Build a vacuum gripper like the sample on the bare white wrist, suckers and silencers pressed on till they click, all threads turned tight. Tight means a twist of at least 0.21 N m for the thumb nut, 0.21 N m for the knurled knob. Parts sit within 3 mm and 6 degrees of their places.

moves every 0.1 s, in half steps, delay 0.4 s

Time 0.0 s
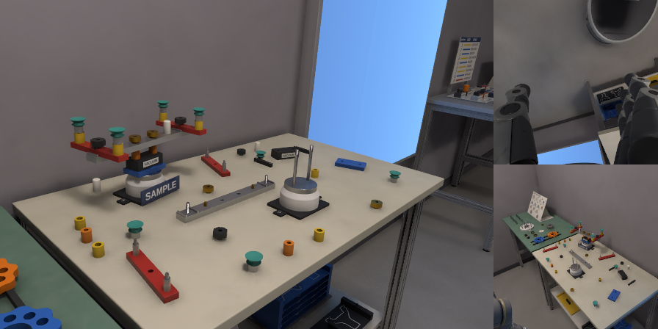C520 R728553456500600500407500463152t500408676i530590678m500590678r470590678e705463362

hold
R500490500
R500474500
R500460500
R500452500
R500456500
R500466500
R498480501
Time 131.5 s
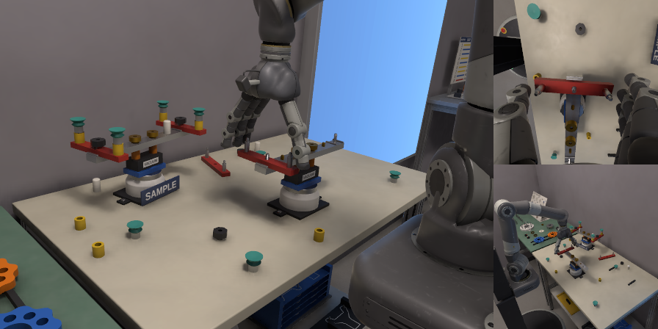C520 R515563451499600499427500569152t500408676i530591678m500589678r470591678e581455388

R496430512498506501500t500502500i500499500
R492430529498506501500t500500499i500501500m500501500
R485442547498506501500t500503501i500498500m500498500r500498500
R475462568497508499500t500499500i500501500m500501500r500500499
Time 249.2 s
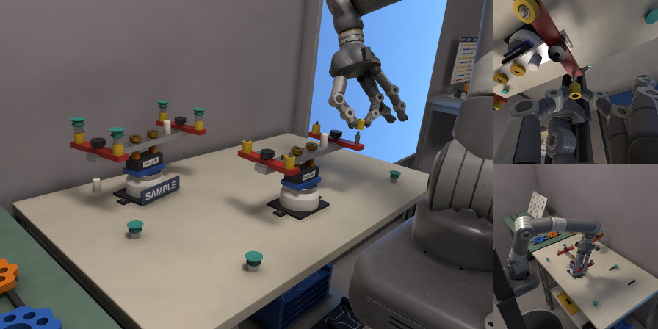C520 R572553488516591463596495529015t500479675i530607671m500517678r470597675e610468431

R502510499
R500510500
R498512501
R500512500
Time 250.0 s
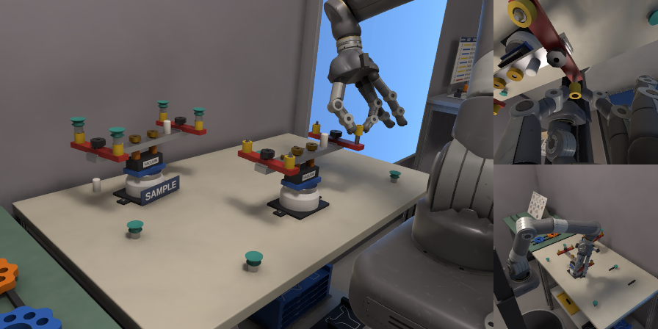C520 R572557488516591462596495529015t500479676i530607671m500517678r470597675e610470433

R500510500
R500510500
R500512500
R500510500
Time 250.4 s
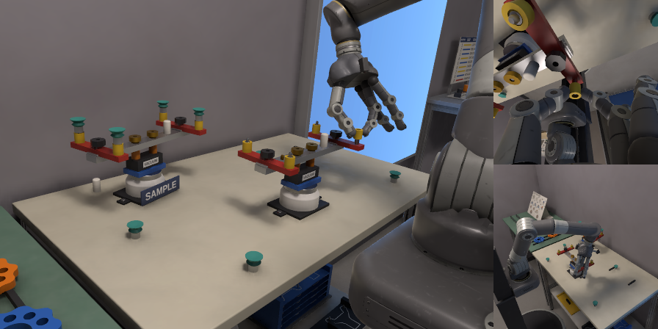C520 R572560488516591462596495529015t500479676i530607671m500517678r470597675e611470434

R500506500
hold
hold
Rt500504499m500494498
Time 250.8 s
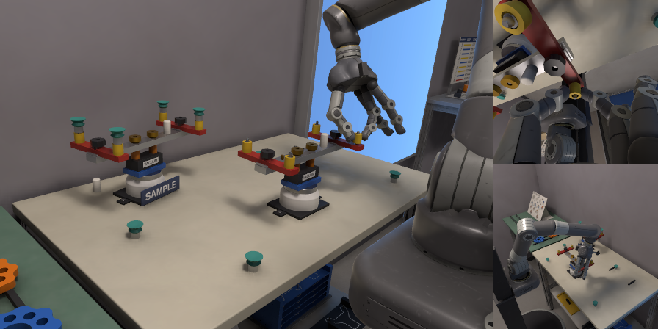C520 R572563488516591462596495529015t500479676i530607671m500517678r470597675e611471434

Rt500501499i500501500m500498499
Rt500499500m500501500
R500500500503500501500t500498500m500502500
Rt500496500i500500501m500503500
R500498500t500495500i500500501m500504500
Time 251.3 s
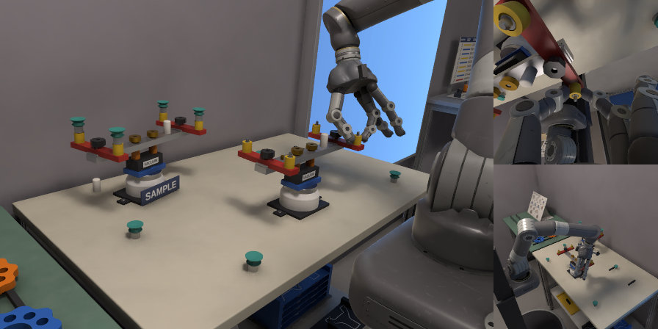C520 R572563488516591462596495529016t500479676i530607671m500517678r470597675e611471434

R498490504t500492500i500508495m500509500r500513493e503504505
R497482507497500499500t500494500i500507495r500517490
R499486506i500511492r500516490
Ri500511491r500516489
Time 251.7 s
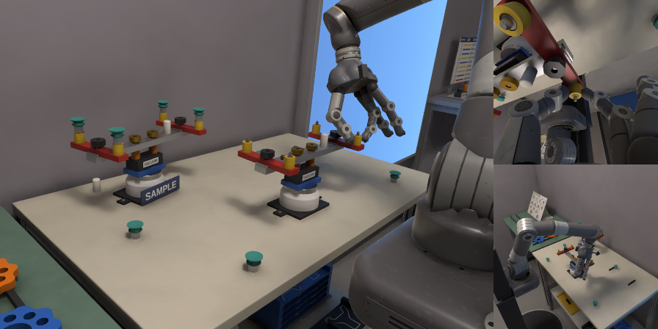C520 R572563488516592463596495529021t500476676i530608670m500520678r470597675e611470434

Rr500512491
Ri500507494r500509493
Rm500501500
Rt500491503i500498502m500509503r500498502
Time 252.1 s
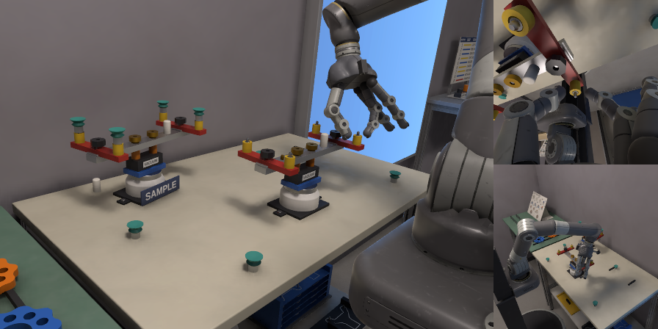C520 R571560489516591462596495529035t500470676i530617663m500528678r470615665e611471435

Rt500471506i500485511m500529505r500489508
Rt500450503i500476516m500543503r500475516
Rt500447498i500471517m500552498r500477515
Rt500463495m500537495r500478511
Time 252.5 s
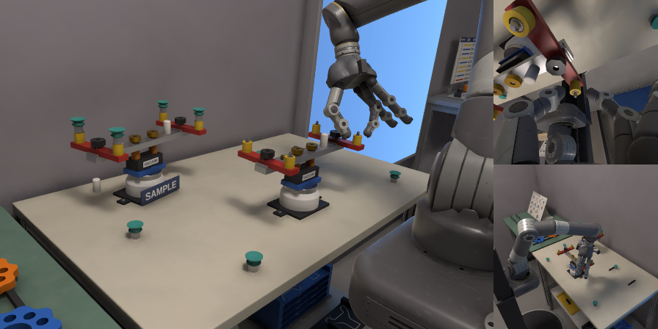C520 R571560489516591462596495529038t500468676i530624658m500530679r470623659e611471435

Rm500521495
Rt500489496i500495502
Rr500498501
R498496501t500500498i500495500m500497499r500495500
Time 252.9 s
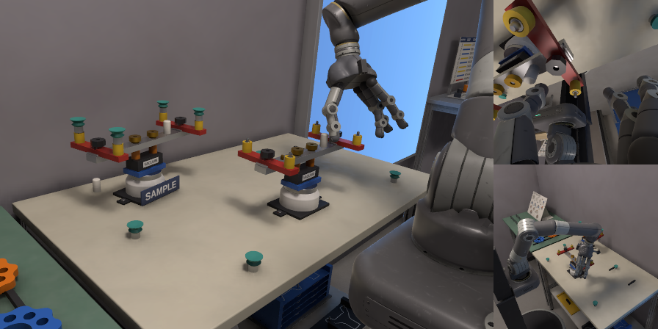C520 R571560489516591462596495529143t500417679i530595676m500583681r470598675e611471435

R495482508501498502500t500511499i500488500m500488500r500487500
R489466512503494501500t500512500i500489500
R471456514506488501500t500511500i500489500m500489500r500489500
R449452514507484503500t500508500i500489500m500489500r500488500
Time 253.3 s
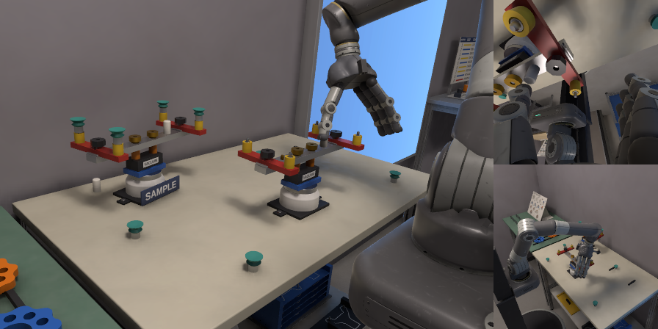C520 R571560489516591462596495529152t500408676i530589678m500589678r470590678e611471435

R427458512509480506500t500507500i500489500m500489500r500488500e473500510
R411468505509478506500t500506500i500489500m500489500r500488500e471504514
R398480497509476506500t500506500i500489500m500489500r500488500e466504517
R393490493510476508500t500507500i500489500m500489500r500488500e464506518
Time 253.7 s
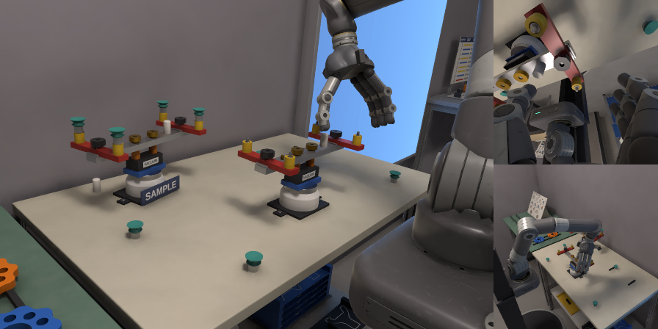C520 R565551492518593467593495537129t500422676i530575679m500574678r470574678e607470434

R394496490510476508500t500508499i500489500m500489500r500488500e465508520
R395498489509476511500t500509499i500489500m500489500r500488500e464510521
R394498490509476511500t500510499i500489500m500488500r500488500e462512522
R394498490509476511500t500510500i500489500m500488500r500488500e459516524
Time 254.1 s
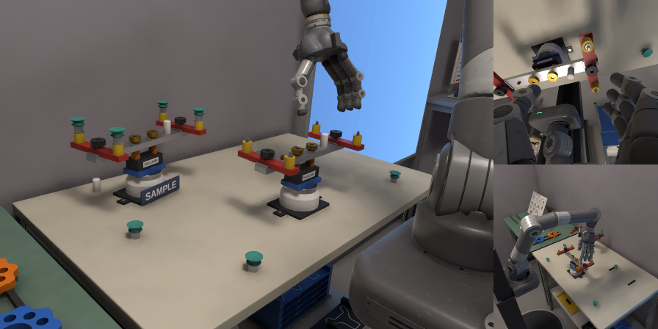C520 R546546492518595475586497550111t500428677i530563678m500563678r470561678e599471438

R394498490508476512500t500511500i500488500m500488500r500488500e456518524
R396498491508476512500t500511500i500488500m500488500r500488500e453518523
R395498492508476512500t500510500i500488500m500488500r500488500e450520523
R395498492508476512500t500512500i500487500m500487500r500488500e446522520
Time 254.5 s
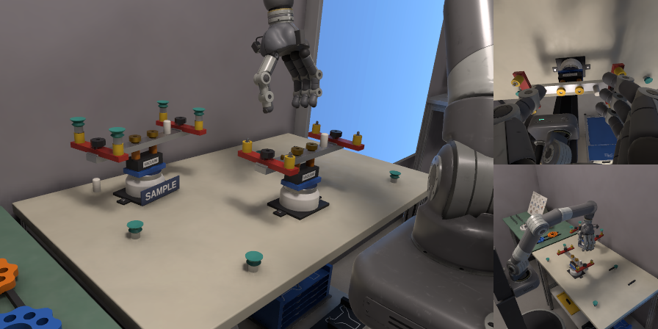C520 R523545491516598485576498565088t500438676i530550678m500549678r470547678e590474443

R395500492506476513500t500512500i500487500m500487500r500495500e444526520
R395500492506476513500t500512500i500494500m500494500r500495500e442526516
R395498492506476513500t500512500i500494500m500495500r500496500e439528513
R395498492504476514500t500512500e437530510
